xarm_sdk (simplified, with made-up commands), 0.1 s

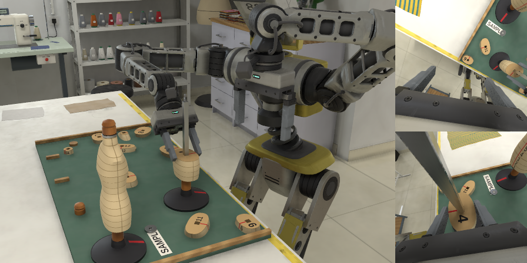R 420 37 144, 21 71 -67, 96 -28 1, 57. L 419 274 287, 0 0 -100, 0 -100 0, 110. Base. Camera 1074 810 613, -62 -69 -38, -74 67 0
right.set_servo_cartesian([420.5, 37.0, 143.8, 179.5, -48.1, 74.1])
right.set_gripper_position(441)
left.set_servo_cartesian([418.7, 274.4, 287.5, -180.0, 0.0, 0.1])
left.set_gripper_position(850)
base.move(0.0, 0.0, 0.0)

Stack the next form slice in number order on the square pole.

right.set_servo_cartesian([420.5, 37.1, 143.9, 179.8, -47.7, 73.9])
right.set_gripper_position(565)
left.set_servo_cartesian([419.1, 274.6, 287.5, -180.0, 0.0, 0.1])
